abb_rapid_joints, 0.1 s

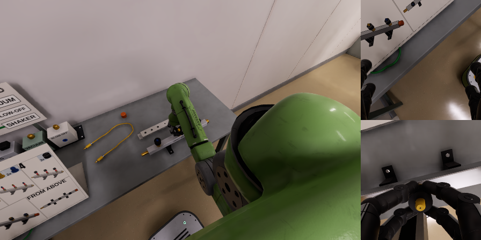R joints 16 -33 93 49 52 -138 145, 441 -300 109, 0 0 -100, -32 -95 0, 3, tips 19 -10 146, 18 9 145, -18 10 145, -18 -10 146. L joints 67 -30 69 70 99 -146 45, 347 431 109, 50 -35 -79, -73 -66 -18, 126, tips 18 74 147, 18 -74 147, -18 -74 147, -18 74 147. Torso joints 789. Base. Head -37 52. Camera 93 -45 749, 49 -37 -79, -60 -80 0
T_ROB_R: MoveAbsJ [16.0,-33.3,92.8,48.7,52.5,-137.9,145.4], vmax, fine, tool0;
T_ROB_R: g_MoveTo 3.3;
T_ROB_R: Set_thumb [18.9,-10.0,145.6];
T_ROB_R: Set_index [18.4,9.3,145.4];
T_ROB_R: Set_middle [-18.4,10.4,145.3];
T_ROB_R: Set_ring [-18.4,-10.5,146.0];
T_ROB_L: MoveAbsJ [66.7,-30.3,69.4,70.1,98.9,-145.9,45.0], vmax, fine, tool0;
T_ROB_L: g_MoveTo 126.1;
T_ROB_L: Set_thumb [18.4,74.0,146.6];
T_ROB_L: Set_index [18.4,-74.1,146.5];
T_ROB_L: Set_middle [-18.4,-74.1,146.5];
T_ROB_L: Set_ring [-18.4,74.1,146.5];
Set_torso [788.7];
Set_base [0.0,0.0,0.0];
Set_head [-37.1,51.8];

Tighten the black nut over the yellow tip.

T_ROB_R: MoveAbsJ [16.0,-33.4,93.0,48.8,52.6,-138.0,145.3], vmax, fine, tool0;
T_ROB_R: g_MoveTo 2.3;
T_ROB_R: Set_thumb [18.8,-10.5,145.6];
T_ROB_R: Set_index [18.4,9.5,145.6];
T_ROB_R: Set_middle [-18.4,10.6,145.5];
T_ROB_R: Set_ring [-18.4,-10.6,146.1];
Set_base [-0.1,-0.2,0.0];
